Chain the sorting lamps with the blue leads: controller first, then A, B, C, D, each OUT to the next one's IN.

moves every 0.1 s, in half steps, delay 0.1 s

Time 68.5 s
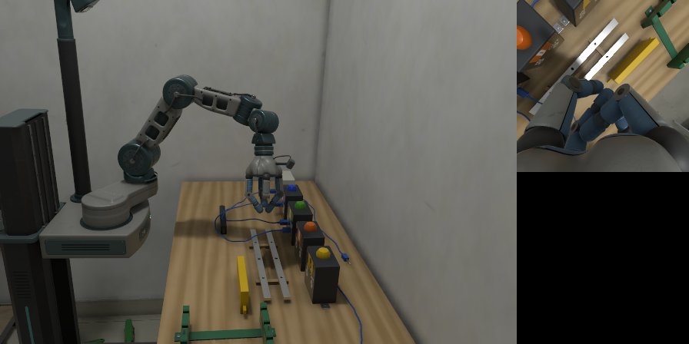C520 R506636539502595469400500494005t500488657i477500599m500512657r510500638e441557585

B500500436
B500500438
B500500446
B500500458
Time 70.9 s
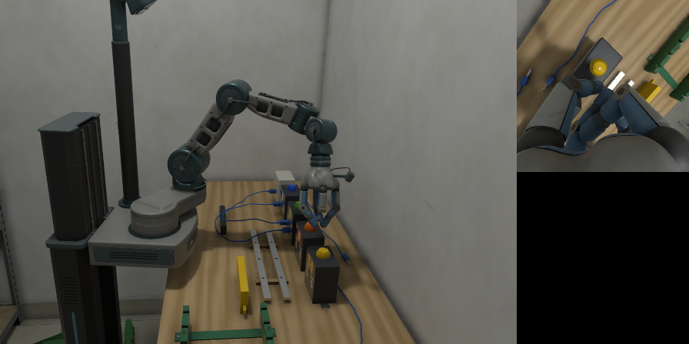C520 R546636535503595469400500490005t500488657i477500599m500512657r510500638e480557577

B500500568
B500500563
B500500554
R500500498 B500500543
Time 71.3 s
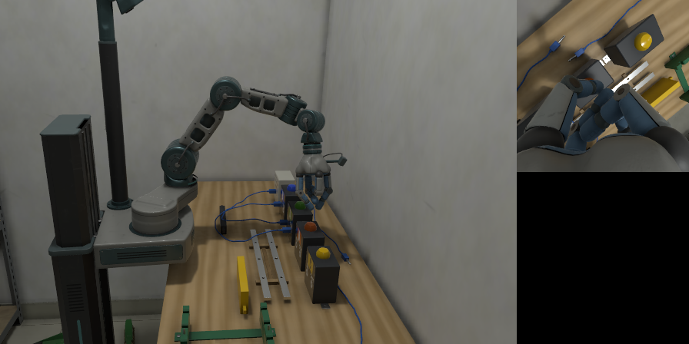C520 R545636565510595470405500470005t500488657i477500599m500512657r510500638e473557590

B500500530
R501500496 B500500516
R501500496
R501500496
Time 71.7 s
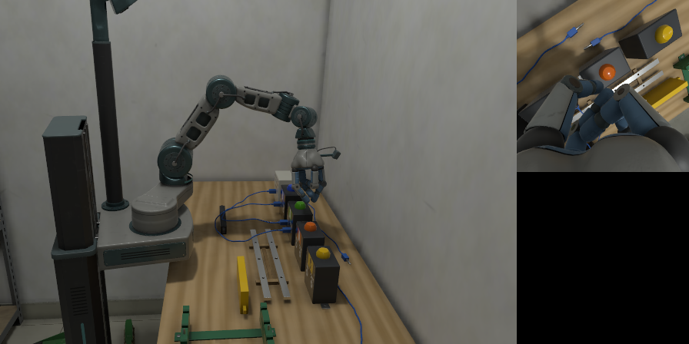C520 R544636571511595470406500465005t500488657i477500599m500512657r510500638e470557594

hold
hold
hold
R518522504495500497500
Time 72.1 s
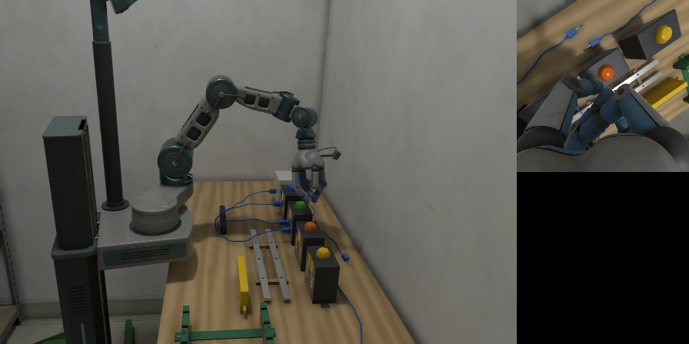C520 R544636570511595470406500466005t500488657i477500599m500512657r510500638e470557594

R537542508489500494500
R564554514482500490500
R588552517474500486500
R604542521471500483500
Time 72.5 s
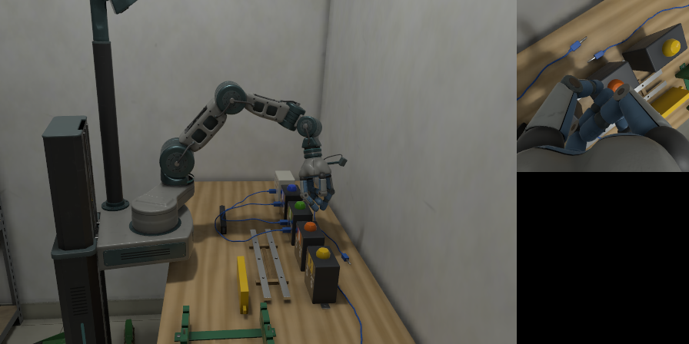C520 R558646572517589459406502466005t500488657i477500599m500512657r510500638e482565599

R606534521469498483500
R577552515476498487500
R543578509486500491500
R518588504
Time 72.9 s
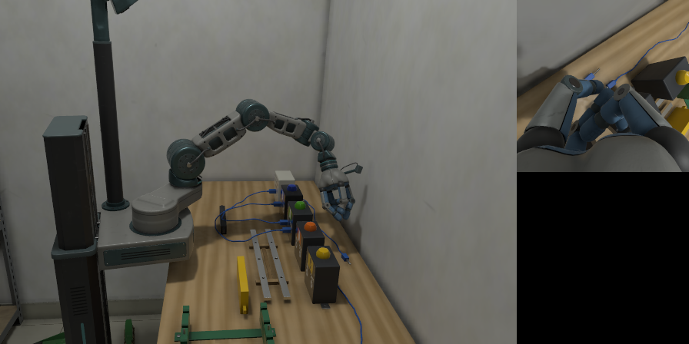C520 R574658575525579444406505465005t500488657i477500599m500512657r510500638e497581606

R506588501
R500580498
R500564500
R500536502
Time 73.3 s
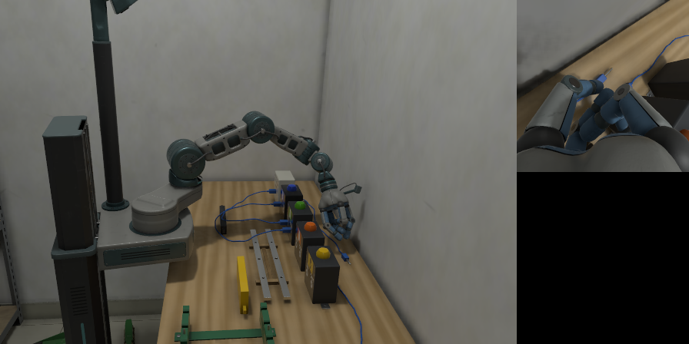C520 R575676576525579444406505465005t500488657i477500599m500512657r510500638e501589607

hold
hold
hold
R500500500t500489501m500511500
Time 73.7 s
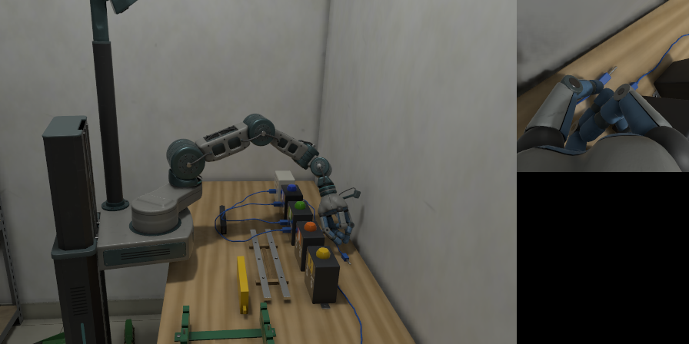C520 R575676576526579444407505465005t500488657i477500599m500512657r510500638e501590607

Rt500488500
Rt500490500m500510500
hold
Rm500503500
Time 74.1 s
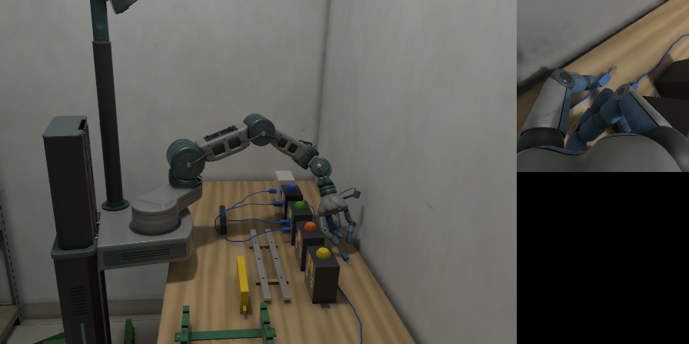C520 R575676576526579444407505465028t500476657i477500599m500523657r510500638e501590607

hold
hold
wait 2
R505512489
R507524479
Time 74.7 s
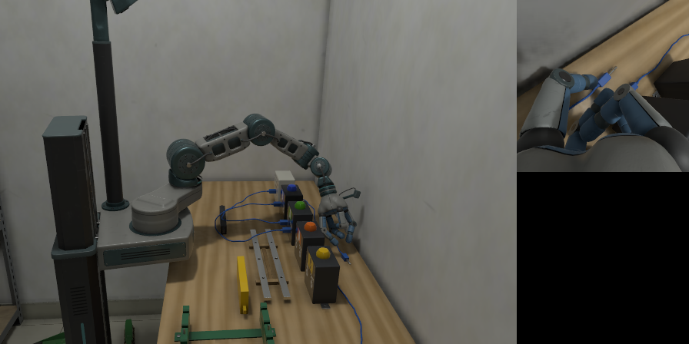C520 R575677575526579444407505465029t500476657i477500599m500524657r510500638e501590607

R509532475
R509530479
R505530485
R502526492
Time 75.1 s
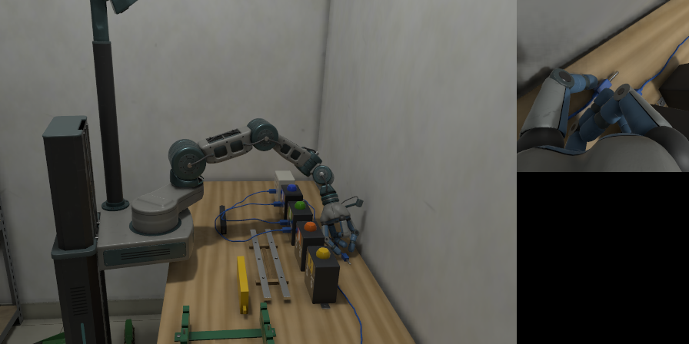C520 R577685570525579444407505465029t500476657i477500599m500524657r510500638e504594604

R501516496
R500504498
hold
hold
Rt500508500m500489501
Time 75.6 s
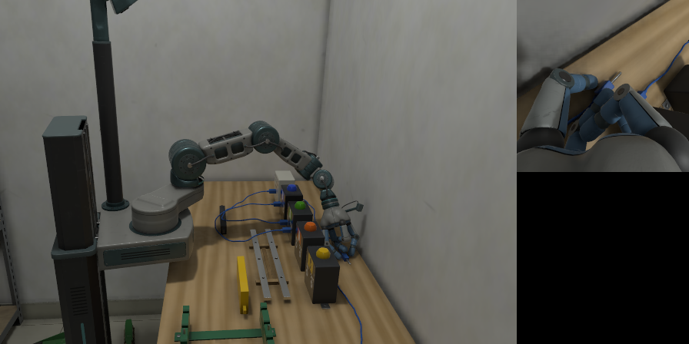C520 R577686570526579444407505465029t500476657i477500599m500524657r510500638e505595604

Rm500486498
Rm500485496
Rm500482493
Rt500504499m500481491
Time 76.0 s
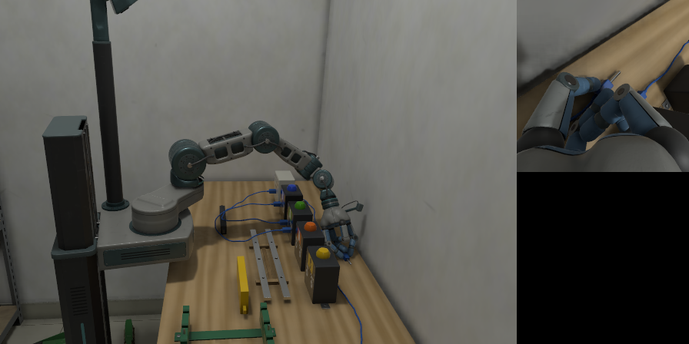C520 R577686570526579444407505465012t500481658i477500599m500513657r510500638e505595604

Rt500507498m500481490
Rt500511496m500480488
Rt500515494
Rt500519491
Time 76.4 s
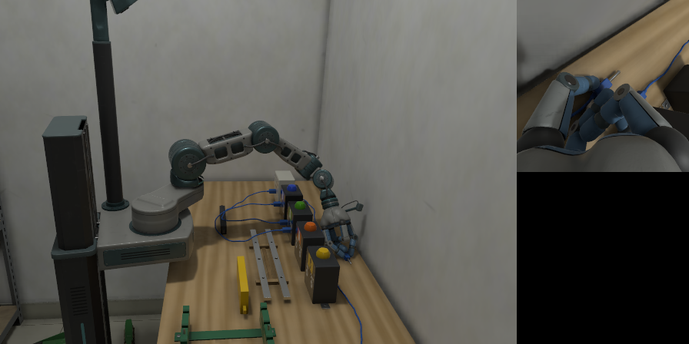C520 R577686570526579444407505465011t500480659i477500599m500510656r510500638e505595604

Rt500522489
hold
hold
hold
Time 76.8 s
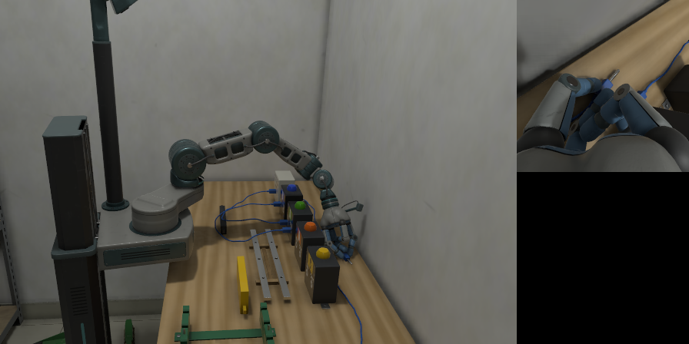C520 R577686570526579444407505465010t500484658i477500599m500513658r510500638e505595604

R500480502
R498456508500498500500
R495424515498490500500
R493398521498482500500
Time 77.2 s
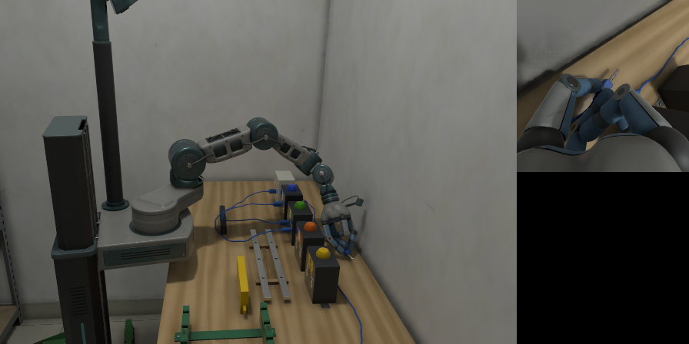C520 R577677572528578444408505462010t500485658i477500599m500514658r510500638e501589605

R492382529498472500500e438422505
R491378531496462501500
R488376534494456499500
R490376535494454499500
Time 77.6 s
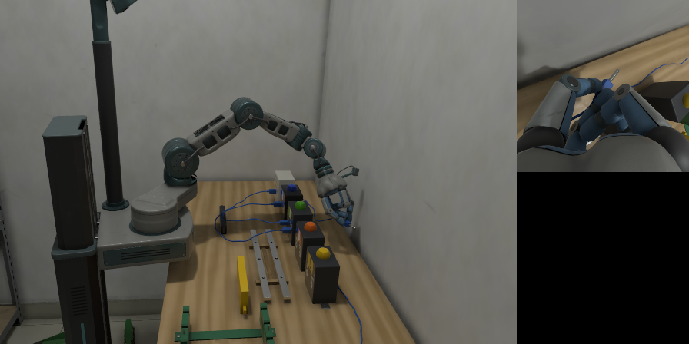C520 R575650579542577452421505438010t500485658i477500599m500514658r510500638e486571605

R491374533494452499500
R491376533494452499500
R491376533497454497500
R493376533497454497500
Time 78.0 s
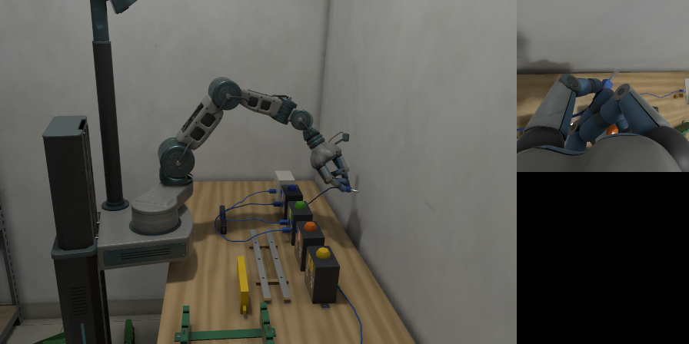C520 R573619588560574469452503412010t500485658i477500599m500514658r510500638e468556600

R493376531497452497500
R494376529497452495500
R494376529499454496500
R495376532499454496500
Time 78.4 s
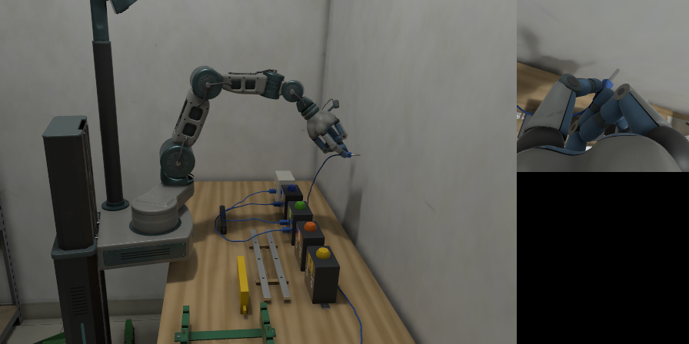C520 R572596594569571488481501402010t500485658i477500599m500514658r510500638e456549594

R497376532499452496500
R497378534499452496500
R492390545500458492500e510498482
R491406561503466488500
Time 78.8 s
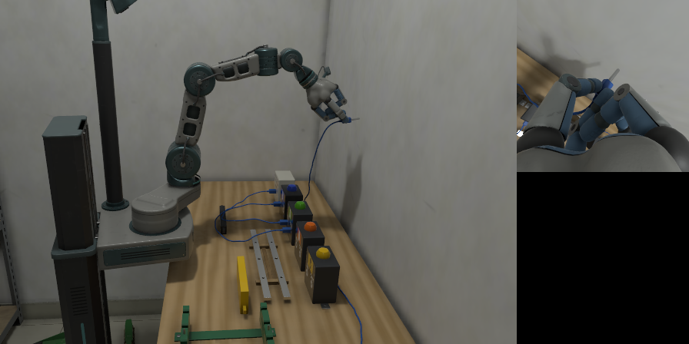C520 R570567605573567513518499402010t500485658i477500599m500514658r510500638e454547589

R485426587505476485500
R486442603506484481500
R483452617507488477500
R480454620507490477500
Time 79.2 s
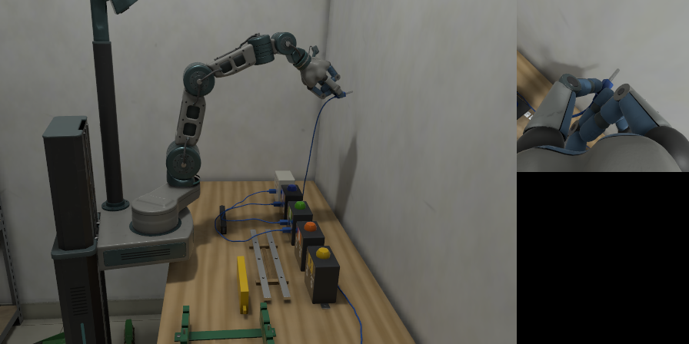C520 R566554628580555525530500405010t500485658i477500599m500514658r510500638e451547592

R480456618507492477500
R481456617509492477500
R481450613509490475500
R484440601509488475500
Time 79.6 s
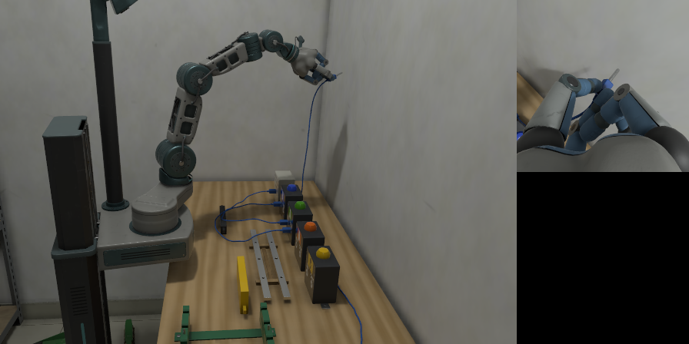C520 R561543653586539534537500407010t500485658i477500599m500514658r510500638e448548600

R488422581509484475500
R492404566512480474500
R493392550514476474500e531506507
R493384543516476475500e542508503
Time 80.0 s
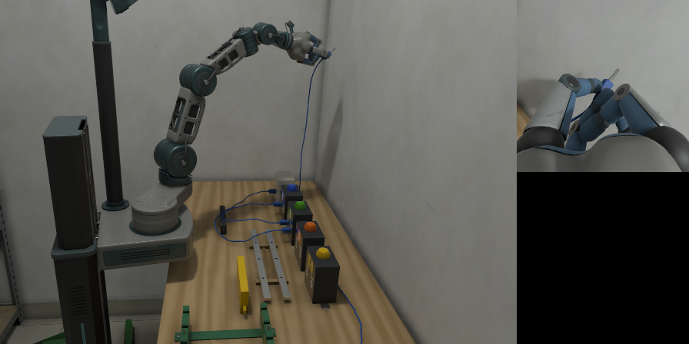C520 R560525666585522547548500412010t500485658i477500599m500514658r510500638e453550603

R474376543517474471500e539506498
R455372545519474469500
R426370549523476468500
R404376553525476471500
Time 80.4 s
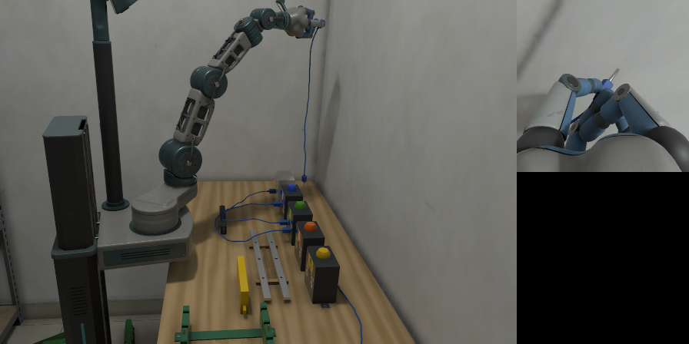C520 R547493678576493565565500424010t500485658i477500599m500514658r510500638e459551605

R391402556522480476500
R391432556514484483500
R389464558506488491500
R391492558502492498500
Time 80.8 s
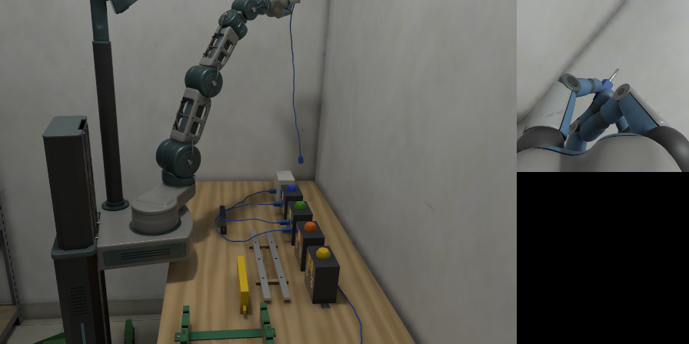C520 R522481690567480572573500432010t500485658i477500599m500514658r510500638e452551610

R389522558500494502500
R387548557495498503500
R386578555494502507500
R388604555492504508500e378492475
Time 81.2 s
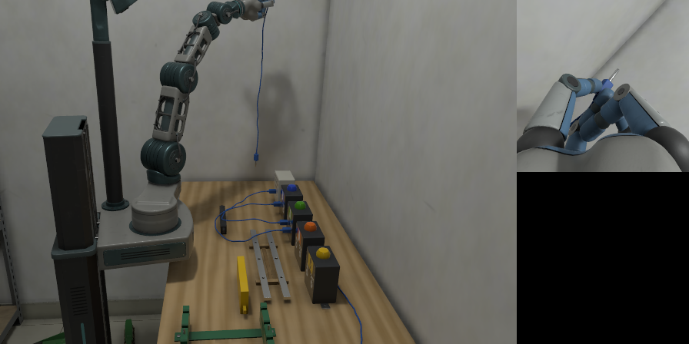C520 R501491701566484573574500433010t500485658i477500599m500514658r510500638e428548608

R390620556490504508500e394498481
R392622552490504510500
R408620535487504512500
R430614511484504515500
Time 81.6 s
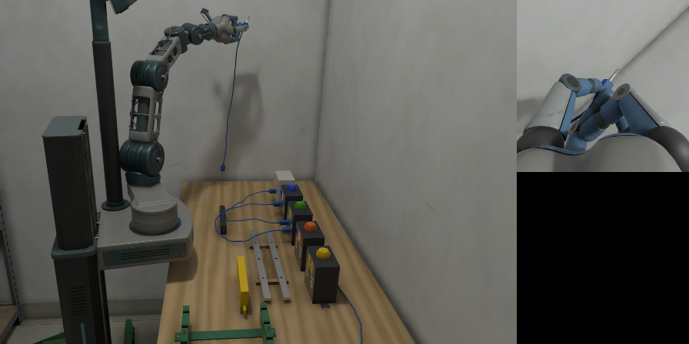C520 R478517712568493573573500431010t500485658i477500599m500514658r510500638e408548604

R463604471481502520500e477490454
R491598441476502523500e492486435
R510594424474500525500
R514594419474500527500
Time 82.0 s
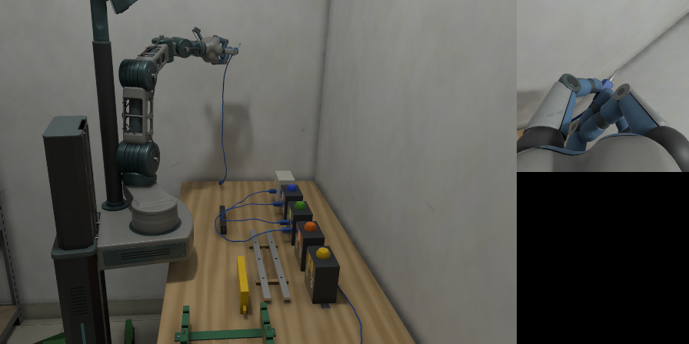C520 R474542699568518571572500431010t500485658i477500599m500514658r510500638e405545591

R515594415471500528500
R516592416471500528500
R520592418474500527500
R525594424474500527500
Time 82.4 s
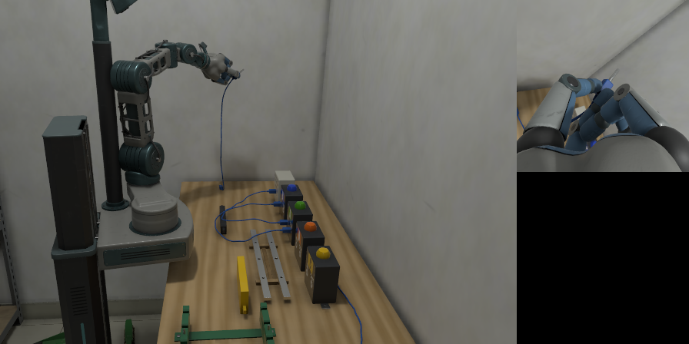C520 R477561683563541566572500431010t500485658i477500599m500514658r510500638e403546578

R530596427472502527500
R534598428472502527500
R534598428474502527500
R536598428474502527500
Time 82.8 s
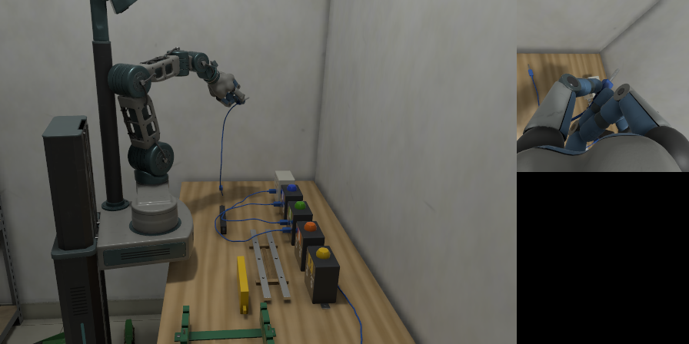C520 R484583667553565554571500430010t500485658i477500599m500514658r510500638e404548575

R538598430474502527500
R535598432476504525500
R535602436481510522500
R531606441486518517500
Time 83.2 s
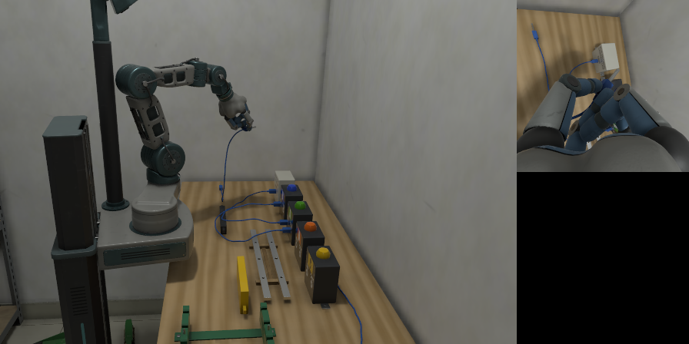C520 R492608650541583538567500426010t500485658i477500599m500514658r510500638e409548579

R528612449492526510500
R526616455495532505500
R524618456495534503500
R526618457498534502500e541490548
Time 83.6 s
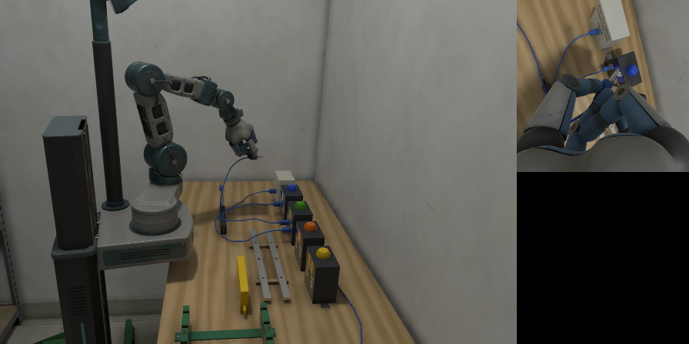C520 R498634640544586525548500413010t500485658i477500599m500514658r510500638e415546585

R525618462501534496500e547494566
R521620470502532492500e560506573
R519620478503528488500e568524574
R522614484503524484500e566542572
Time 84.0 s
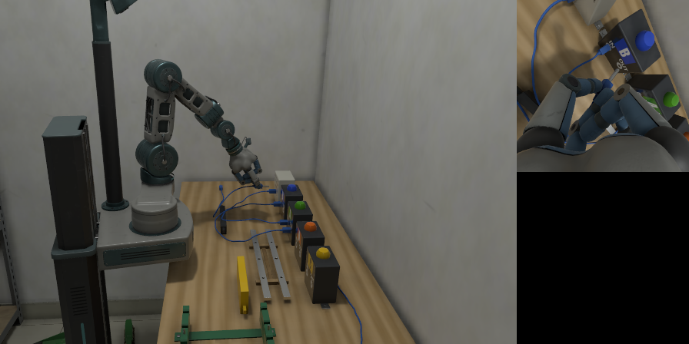C520 R503657634552584516530500404010t500485658i477500599m500514658r510500638e428548600

R524594491503516484500e561550558
R529572496503510488500e558550545
R533546501
R528526504
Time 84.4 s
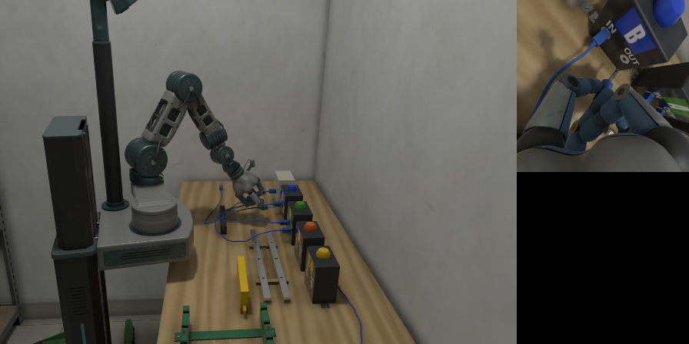C520 R509673632559580512521500402010t500485658i477500599m500514658r510500638e441557610

R518512504
R510504502
hold
R500500500
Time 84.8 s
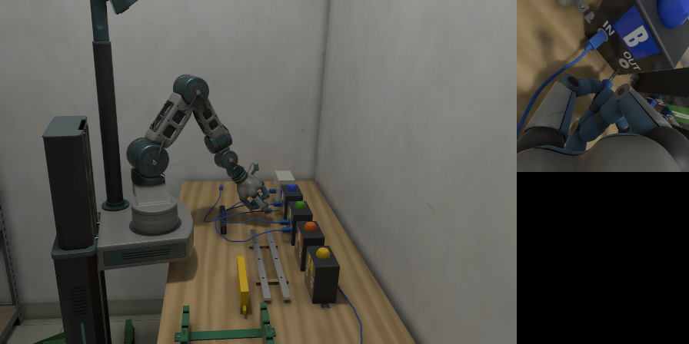C520 R511675633559579513521500402010t500485658i477500599m500514658r510500638e444559611

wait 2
R509498504500510500500
R517498508500516502500
R521498509
R523498505500504500500
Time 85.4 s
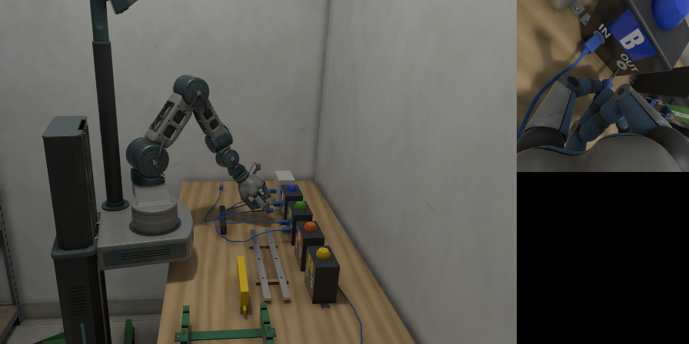C520 R514675634559580509515500401010t500485658i477500599m500514658r510500638e444560613

R522500501
R518500502
R516500501
R516498501
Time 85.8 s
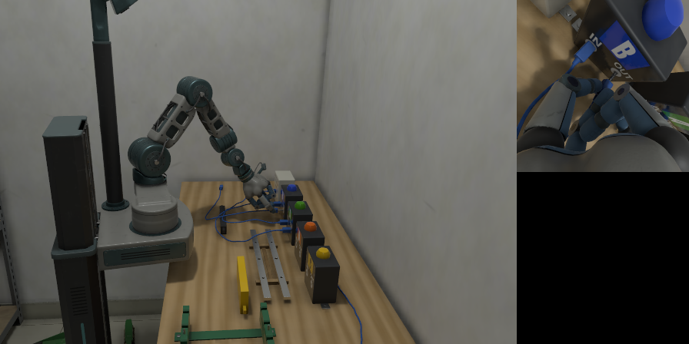C520 R518675634559580508514500401010t500485658i477500599m500514658r510500638e447561614

R518498502
R518500502
hold
R510498500t500498500
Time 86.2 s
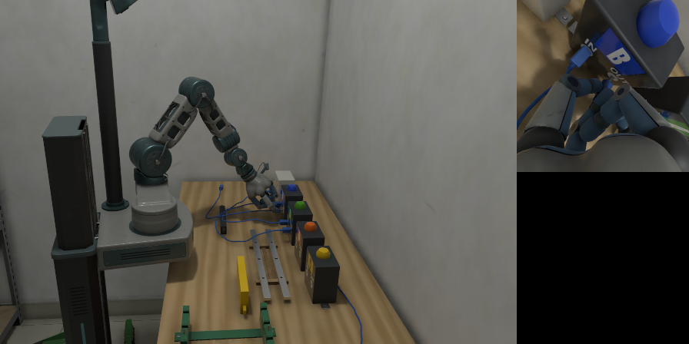C520 R520675635559580508514500401010t500485658i477500599m500514658r510500638e448561614

Rt500497500
Rt500497499
Rt500490499m500500497
Rt500487498m500511500
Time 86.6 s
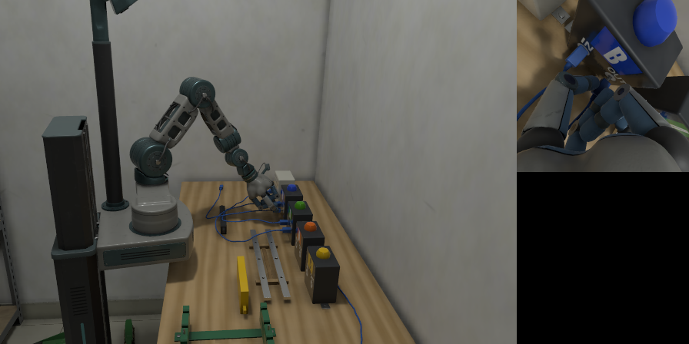C520 R521675634559580507513499401011t500478659i477500599m500509656r510500638e449561613

Rt500485497m500511500
R499500504t500497500m500511499
Rt500506501m500512501
Rt500509502m500507502
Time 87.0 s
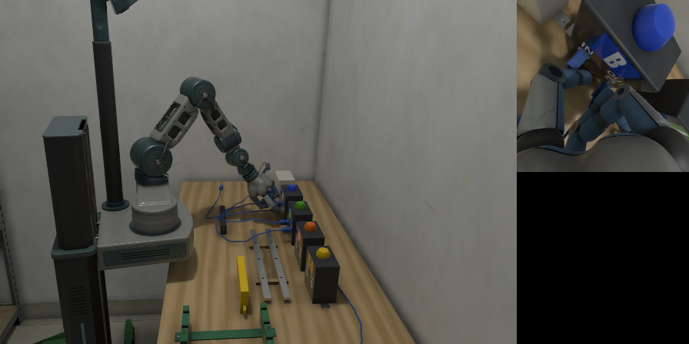C520 R521675635560580508514500401035t500466657i477500599m500521655r510500638e449561614

R500500500t500507500m500502502
hold
hold
Rt500501500
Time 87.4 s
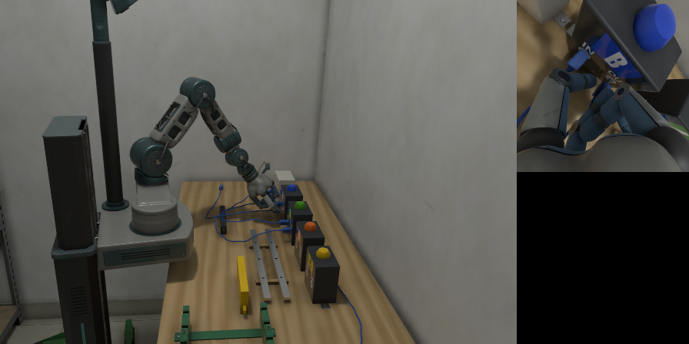C520 R521675635560580508514500401031t500475657i477500599m500525657r510500638e449561614

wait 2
R488502497500502500500
R476506497500504500500
R472506498500504500500
R474506498500504500500
